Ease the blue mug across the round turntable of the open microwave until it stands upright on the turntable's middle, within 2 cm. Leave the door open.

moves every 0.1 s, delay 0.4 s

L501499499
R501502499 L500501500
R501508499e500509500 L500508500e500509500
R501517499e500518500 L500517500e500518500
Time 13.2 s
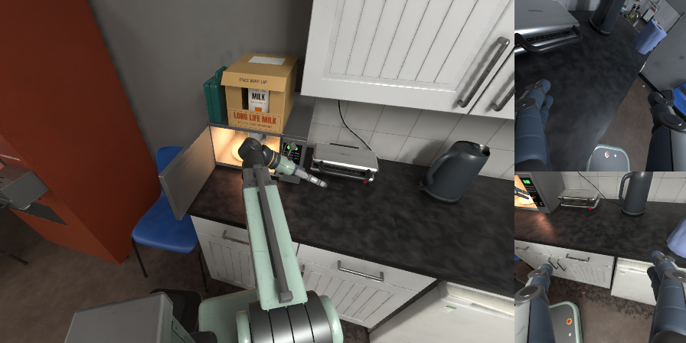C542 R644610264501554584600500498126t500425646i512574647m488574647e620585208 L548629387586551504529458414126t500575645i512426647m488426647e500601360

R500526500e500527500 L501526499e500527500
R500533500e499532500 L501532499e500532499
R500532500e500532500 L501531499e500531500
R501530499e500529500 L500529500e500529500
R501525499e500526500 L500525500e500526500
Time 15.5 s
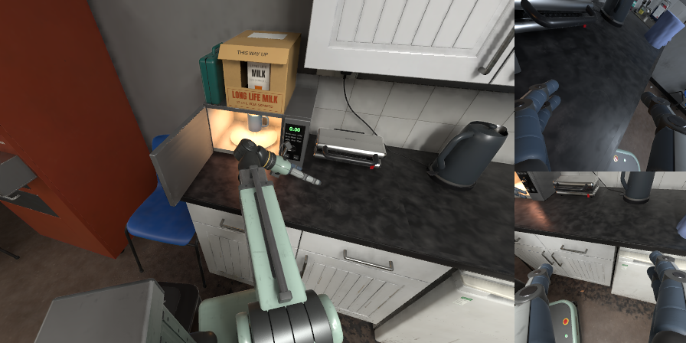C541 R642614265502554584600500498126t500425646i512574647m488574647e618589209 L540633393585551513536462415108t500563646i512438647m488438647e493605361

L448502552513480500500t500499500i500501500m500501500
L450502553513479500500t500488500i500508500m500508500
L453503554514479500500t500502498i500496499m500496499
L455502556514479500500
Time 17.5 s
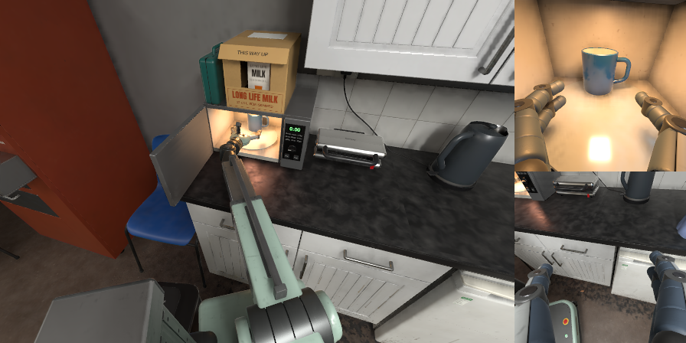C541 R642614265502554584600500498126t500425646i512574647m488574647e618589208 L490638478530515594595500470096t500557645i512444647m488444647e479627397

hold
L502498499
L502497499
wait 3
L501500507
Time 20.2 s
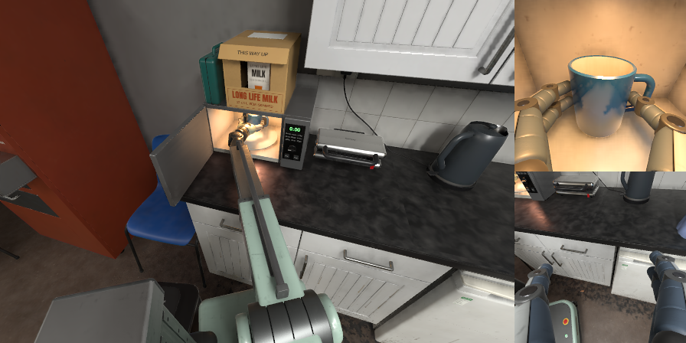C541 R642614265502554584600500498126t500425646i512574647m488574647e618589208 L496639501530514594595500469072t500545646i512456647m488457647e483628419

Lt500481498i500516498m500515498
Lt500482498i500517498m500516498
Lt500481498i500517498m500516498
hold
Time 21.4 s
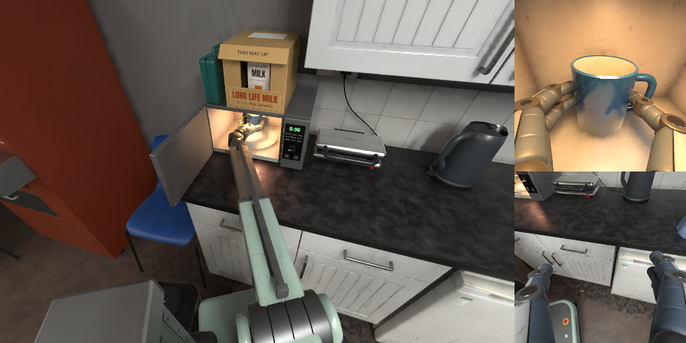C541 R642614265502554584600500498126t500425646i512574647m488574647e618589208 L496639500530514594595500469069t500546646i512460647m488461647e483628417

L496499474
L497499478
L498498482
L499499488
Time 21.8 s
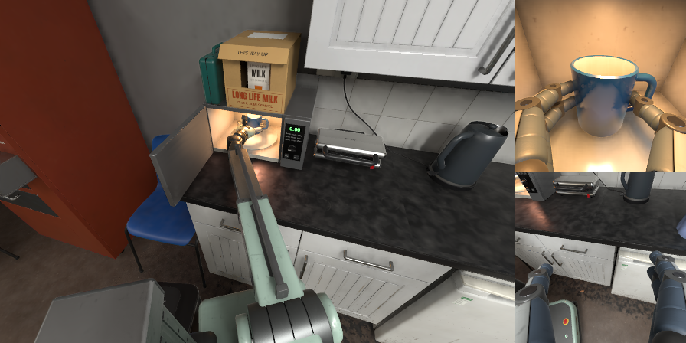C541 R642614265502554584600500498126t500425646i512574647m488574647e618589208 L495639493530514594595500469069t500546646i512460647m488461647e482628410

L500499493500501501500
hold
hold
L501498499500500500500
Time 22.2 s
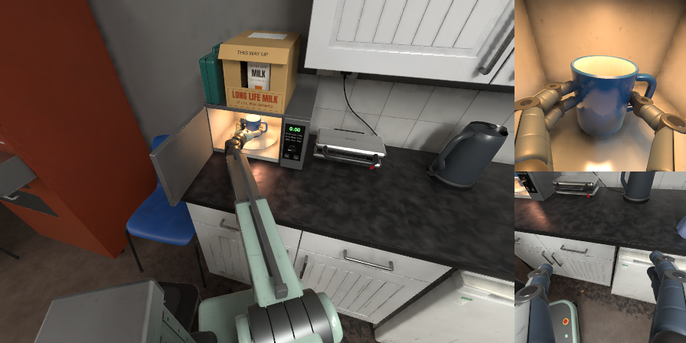C541 R642614265502554584600500498126t500425646i512574647m488574647e618589209 L494639487530514594595500469069t500546646i512460647m488461647e481628405

hold
hold
Lt500486499i500513499m500512499
Lt500495500i500504500m500504500
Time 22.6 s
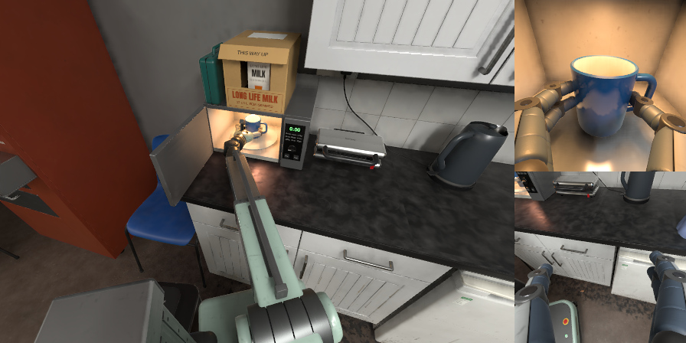C541 R642614265502554584600500498126t500425646i512574647m488574647e618589209 L493639485531515594595500469069t500546646i512460647m488461647e481628403

Lt500501500i500499500m500499500
Lt500503500i500497500m500497500
Lt500505500i500495500m500495500
Lt500507500i500491500m500489500
Lt500504500m500491500
Lt500501500i500495500m500494500
L500499499t500498500i500499500
L498499494
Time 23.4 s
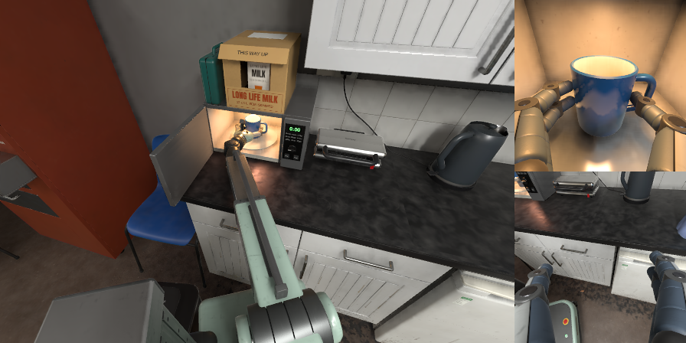C541 R642614265502554584600500498126t500425646i512574647m488574647e618589209 L494639485531515594595500469077t500550646i512456647m488457647e481628403

L496499487t500504500i500495500m500495500
L493498476t500518500i500483500m500483500
L490496466t500523500i500481501m500481501
L487495456t500518500m500486500
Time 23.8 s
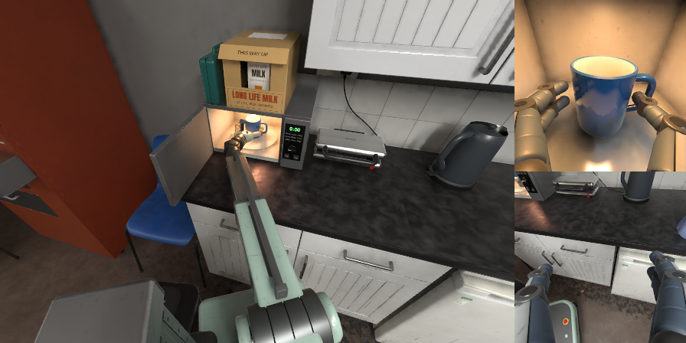C541 R642614265502554584600500498126t500425646i512574647m488574647e618589209 L493639485531515594595500469085t500552646i512450647m488450647e481628403

L485493448i500490499m500490499
L483492443
L482491441
L484492443
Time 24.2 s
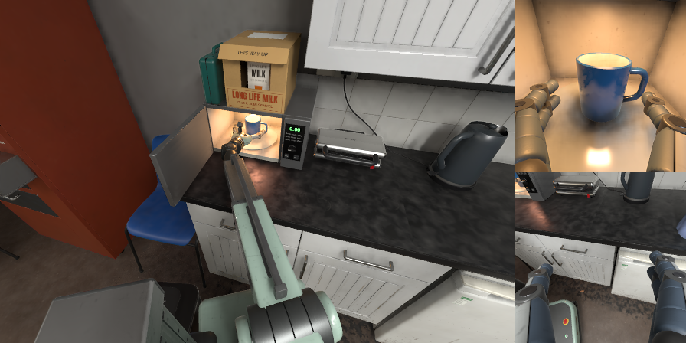C541 R642614265502554584600500498126t500425646i512574647m488574647e618589208 L491639478531515594595500469120t500570646i512433648m488433648e480627398

L486493447
L488495456
L491496466
L494498479
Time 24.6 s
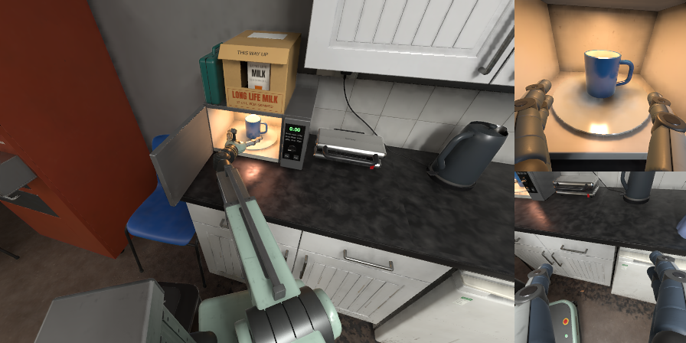C541 R642614265502554584600500498126t500425646i512574647m488574647e618589209 L485636458531515594595500469126t500575646i512427647m488426647e475625377

hold
hold
hold
hold
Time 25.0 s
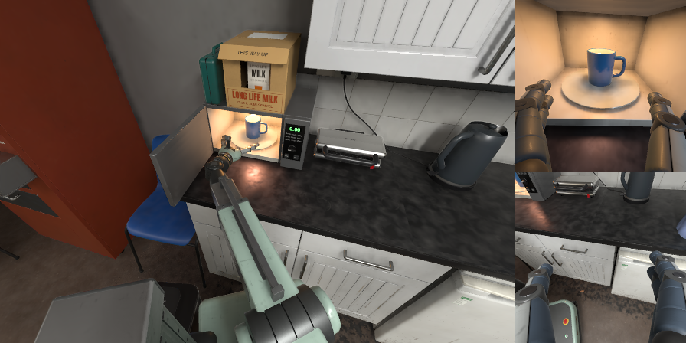C541 R642614265502554584600500498126t500425646i512574647m488574647e618589209 L481635446531515594595500469126t500575646i512427647m488426647e473624366

hold
hold
hold
hold
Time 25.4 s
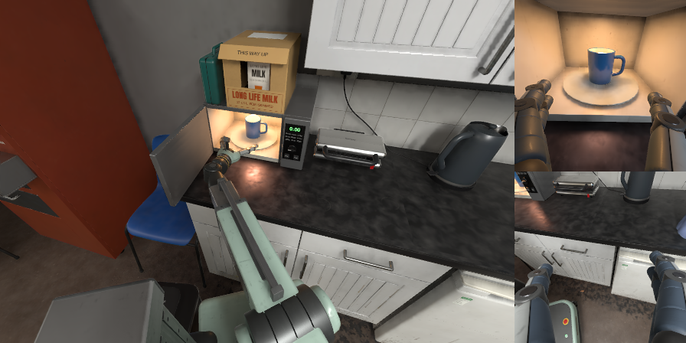C541 R642614265502554584600500498126t500425646i512574647m488574647e618589209 L481635445531515594595500469126t500575646i512427647m488426647e473624365

hold
hold
hold
hold
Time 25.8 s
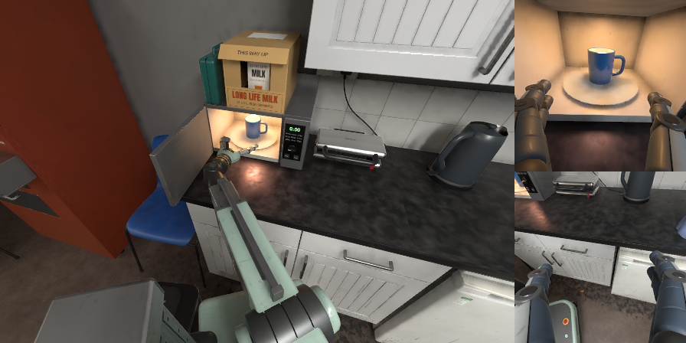C541 R642614265502554584600500498126t500425646i512574647m488574647e618589209 L481635445531515594595500469126t500575646i512427647m488426647e473624365

hold
hold
hold
hold
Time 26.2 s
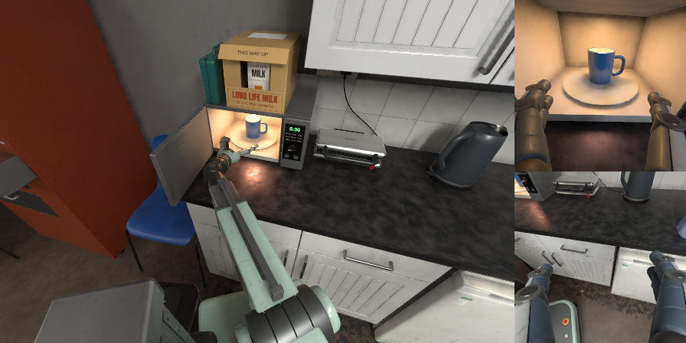C541 R642614265502554584600500498126t500425646i512574647m488574647e618589209 L481635445531515594595500469126t500575646i512427647m488426647e473624365

done
